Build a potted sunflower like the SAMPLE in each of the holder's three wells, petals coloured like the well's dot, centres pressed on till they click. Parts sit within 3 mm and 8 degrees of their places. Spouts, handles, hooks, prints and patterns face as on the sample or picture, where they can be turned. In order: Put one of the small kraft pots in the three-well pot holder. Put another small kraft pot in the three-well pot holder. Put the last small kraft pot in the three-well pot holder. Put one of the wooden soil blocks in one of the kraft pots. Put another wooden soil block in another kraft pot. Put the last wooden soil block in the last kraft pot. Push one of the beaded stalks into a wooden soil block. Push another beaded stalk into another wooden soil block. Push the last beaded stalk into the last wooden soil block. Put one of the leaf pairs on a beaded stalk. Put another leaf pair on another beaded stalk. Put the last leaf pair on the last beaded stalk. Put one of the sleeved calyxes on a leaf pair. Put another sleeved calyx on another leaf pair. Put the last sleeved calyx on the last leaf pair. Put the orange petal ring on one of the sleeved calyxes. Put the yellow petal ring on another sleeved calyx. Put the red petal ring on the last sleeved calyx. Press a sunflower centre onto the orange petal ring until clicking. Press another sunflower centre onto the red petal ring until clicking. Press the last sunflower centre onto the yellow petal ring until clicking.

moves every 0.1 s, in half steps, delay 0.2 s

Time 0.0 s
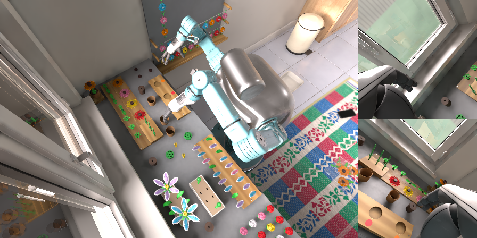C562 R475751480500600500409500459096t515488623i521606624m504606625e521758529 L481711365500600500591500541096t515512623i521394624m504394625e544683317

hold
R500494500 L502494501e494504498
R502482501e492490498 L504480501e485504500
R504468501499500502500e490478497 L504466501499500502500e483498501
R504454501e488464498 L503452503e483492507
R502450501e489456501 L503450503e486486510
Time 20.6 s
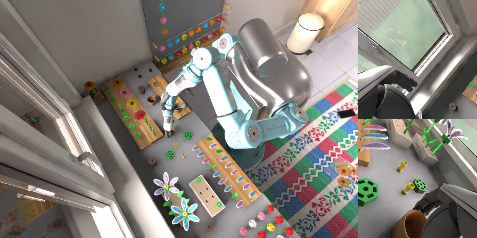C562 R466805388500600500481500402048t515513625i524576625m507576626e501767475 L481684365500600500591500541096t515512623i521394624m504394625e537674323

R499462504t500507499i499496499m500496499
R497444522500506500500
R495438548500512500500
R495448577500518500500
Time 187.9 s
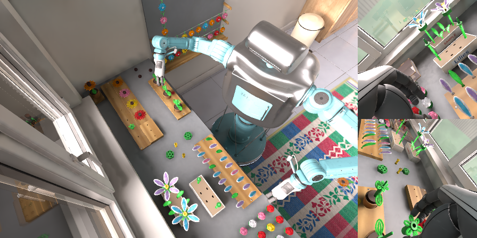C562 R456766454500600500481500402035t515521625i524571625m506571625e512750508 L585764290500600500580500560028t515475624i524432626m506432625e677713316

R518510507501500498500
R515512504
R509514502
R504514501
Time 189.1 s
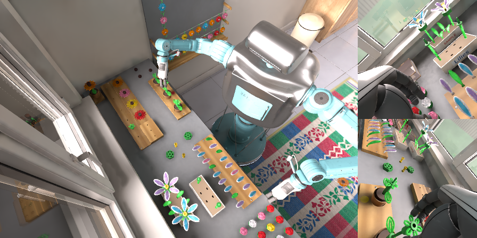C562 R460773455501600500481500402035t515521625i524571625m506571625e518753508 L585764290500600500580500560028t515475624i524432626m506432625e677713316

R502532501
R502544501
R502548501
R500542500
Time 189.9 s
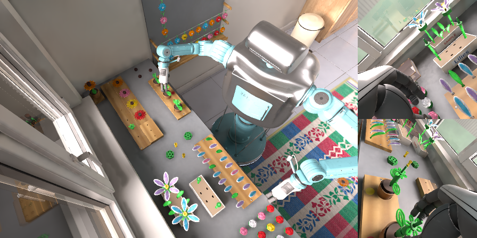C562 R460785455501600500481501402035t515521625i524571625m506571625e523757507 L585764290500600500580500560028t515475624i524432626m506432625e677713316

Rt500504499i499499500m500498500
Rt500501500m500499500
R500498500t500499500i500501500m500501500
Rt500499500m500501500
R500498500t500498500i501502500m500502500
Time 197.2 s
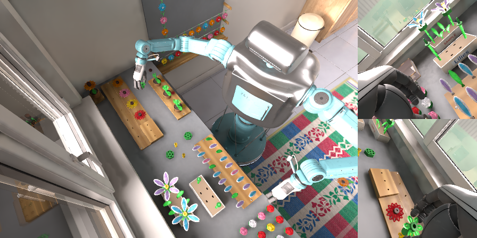C562 R429765453499600500457499410035t515521624i524571625m507571625e497744504 L585764290500600500580500560028t515475624i524432626m506432625e677713316

R535490595
R532504589
R523520563
R513530534
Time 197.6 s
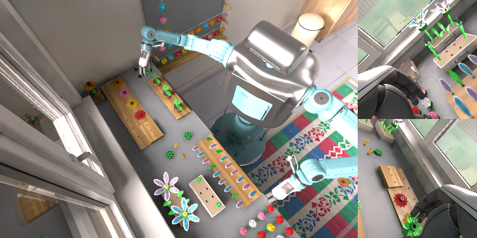C562 R436761472500600500456500410035t515521624i524571625m507571625e506746508 L585764290500600500580500560028t515475624i524432626m506432625e677713316

R506524515
R502514507
hold
hold
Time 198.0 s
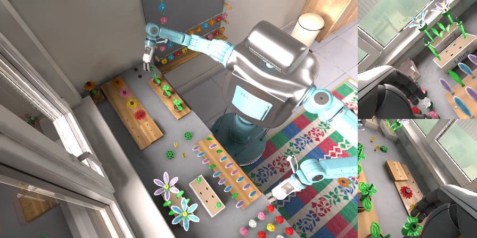C562 R438766479500600500456500410035t515521624i524571625m507571625e509748508 L585764290500600500580500561028t515475624i524432626m506432625e677713316

R500500500500498500500
hold
hold
R510502501
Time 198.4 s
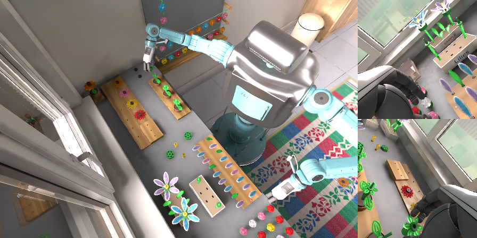C562 R439766480500600500457500410035t515521624i524571625m507571625e509748508 L585764290500600500580500560028t515475624i524432626m506432625e677713316

R517506501
R520510501
R517512501
R512514502
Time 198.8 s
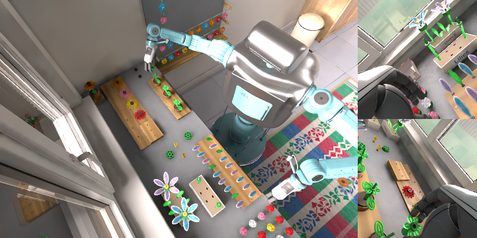C562 R441767480500600500457500410035t515521624i524571625m507571625e512749509 L585764290500600500580500560028t515475624i524432626m506432625e677713316

R504514501
R500514500
R500512500
R500512500
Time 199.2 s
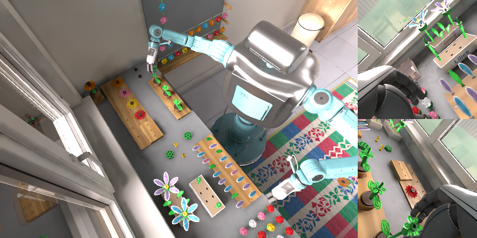C562 R443770480500600500457500410035t515521624i524571625m507571625e514751508 L585764290500600500580500560028t515475624i524432626m506432625e677713316

R500510500500502500500
R500506500
hold
hold
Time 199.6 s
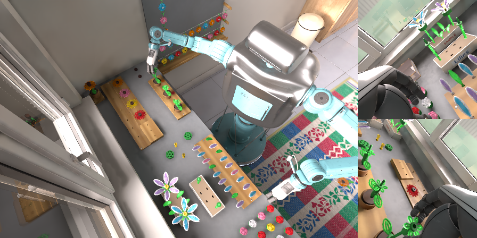C562 R443772480500600500456500410035t515521624i524571625m507571625e515752508 L585764290500600500580500560028t515475624i524432626m506432625e677713316

R502516501
R503532503
R503544503
R502548501
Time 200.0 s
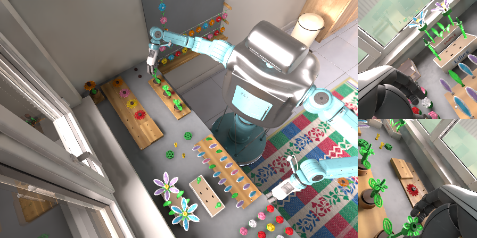C562 R443775480500600500456500410035t515521624i524571625m507571625e516753508 L585764290500600500580500560028t515475624i524432626m506432625e677713316

R499542502
R500532500
R500516500
hold
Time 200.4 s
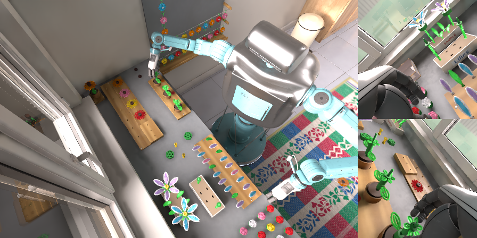C562 R443784480500600500457500410035t515521624i524571625m507571625e518756506 L585764290500600500580500560028t515475624i524432626m506432625e677713316

R500500500
hold
Rt500504500i500499500
Rt500501500m500499500
R500498500t500499500i500501500m500501500
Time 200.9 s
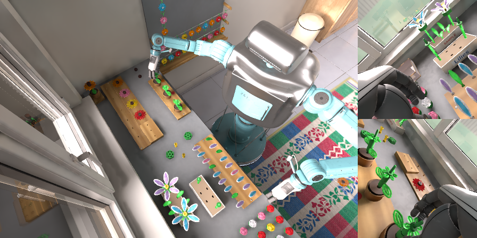C562 R443785480500600500456500410035t515521624i524571625m507571625e518756506 L585764290500600500580500560028t515475624i524432626m506432625e677713316

Rt500499500i500501500m500502500
Rt500498500i500502500m500502500
R500498500t500498500i500503500m500503500
R500496500t500494500i500506500m500506500
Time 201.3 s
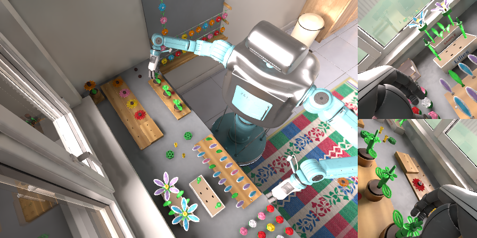C562 R443785480500600500456500410038t515520624i524573625m507573625e518756506 L585764290500600500580500560028t515475624i524432626m506432625e677713316

R500484500t500494500i500507500m500507500
R500472500t500495500m500506500
R500456500
R500444497
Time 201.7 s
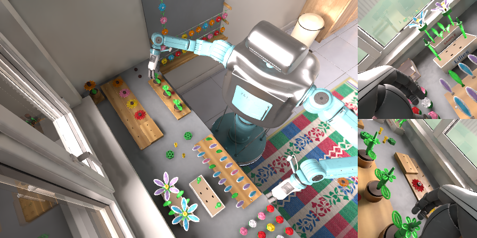C562 R443782480500600500456500410051t515514624i524580625m507580625e517755507 L585764290500600500580500560028t515475624i524432626m506432625e677713316

R503440481502504501500
R508442462502510504500
R511458437503518505500
R514478418505522507500
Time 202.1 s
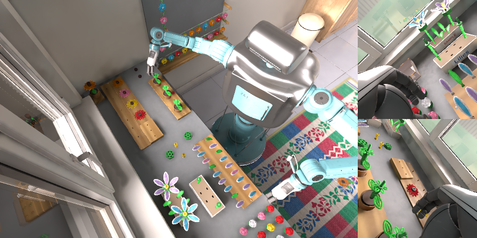C562 R444769476499600501453500412053t515513624i524581625m507581625e515752508 L585764290500600500580500561028t515475624i524432626m506432625e677713316

R517496408506524508500
R517506405506524508500
R516510406505520507500
R516510412503516505500
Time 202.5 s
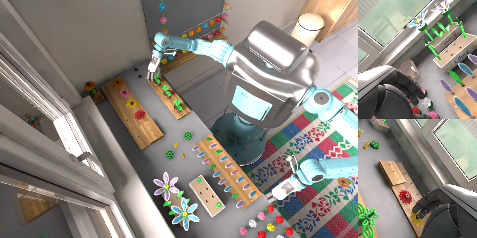C562 R447767458494600507439502421053t515513624i524581625m507581625e515755506 L585764290500600500580500561028t515475624i524432626m506432625e677713316

R514508431502510501500
R509504452500504500500
R504502477
R501502493
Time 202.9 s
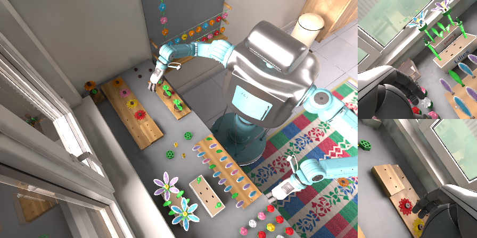C562 R450769443492599510433502426053t515513624i524581625m507581625e510755503 L585764290500600500580500560028t515475624i524432626m506432625e677713316

hold
R500500500
B499501500
B491504500
B478508500
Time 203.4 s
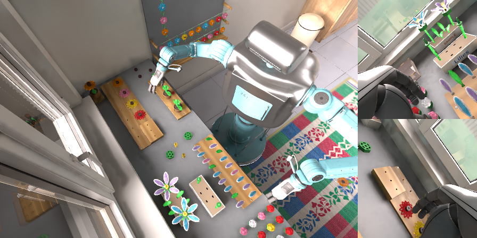C562 R450769442492599509433501426053t515513624i524581625m507581625e510755503 L585764290500600500580500560028t515475624i524432626m506432625e677713316

B464513500
B455517500
B451519500
B454518500
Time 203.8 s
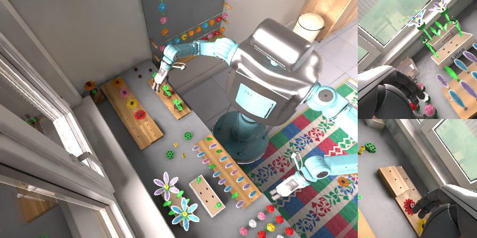C562 R460769448492599509433502426053t515513624i524581625m507582625e523755511 L595764296500600500580500560028t515475624i524432626m506432625e690713323

B462515500
B475510500
B490504500
hold
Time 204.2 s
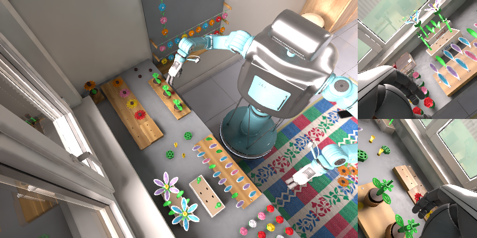C562 R478769459492599509433501426053t515513624i524581625m507581625e539755520 L613764306500600500580500561028t515475624i524432626m506432625e706713332

hold
R502498478500502500500 B499500500
R509492455502504501500
R512490427503508503500
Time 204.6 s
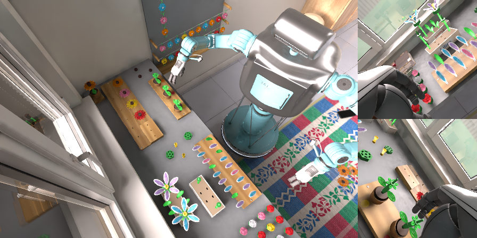C562 R478769458492599509432502426053t515513624i524581625m507581625e538755520 L614764306500600500580500560028t515475624i524432626m506432625e706713332

R512490405503512503500
R512494395503514505500
R515500398503516505500e404462440
R513524407503518505500e423480430
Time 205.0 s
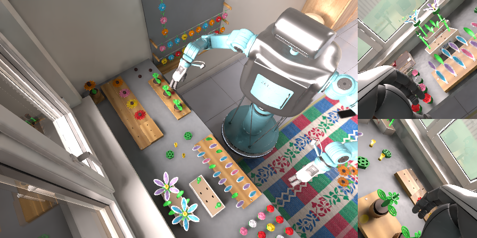C562 R481767442491599512428502431053t515513624i524581625m507582625e522750513 L614764307500600500580500561028t515475624i524432626m506432625e706713333

R510552420505516504500e457514427
R509578442505514504500e494538445
R509592468502510504500e519544471
R506580487
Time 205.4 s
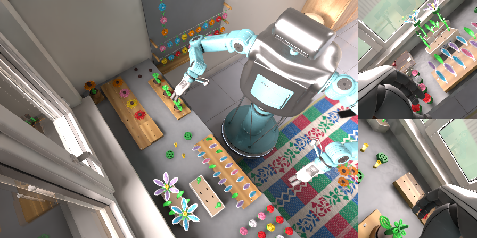C562 R483774424489598517420501441053t515513624i524581625m507582625e511750499 L614764307500600500580500560028t515475624i524432626m506432625e706713333

R503560497500502500500
R500530500
hold
hold
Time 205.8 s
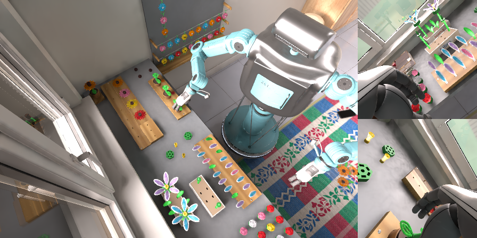C562 R484789421488598519417501444053t515513624i524581625m507582625e515756498 L614764307500600500580500560028t515475624i524432626m506432625e706713333

R504516501
R509534502
R507542501
R502540501
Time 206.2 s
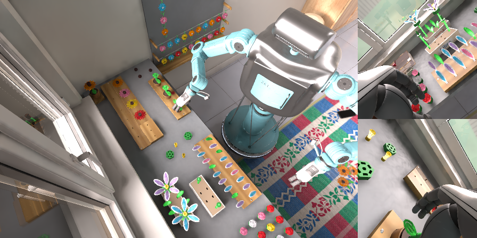C562 R485791421488598518417500444053t515513624i524581625m507582625e517757499 L614764307500600500580500560028t515475624i524432626m506432625e706713333

R503530505
R505516512
R504504511
R502500507
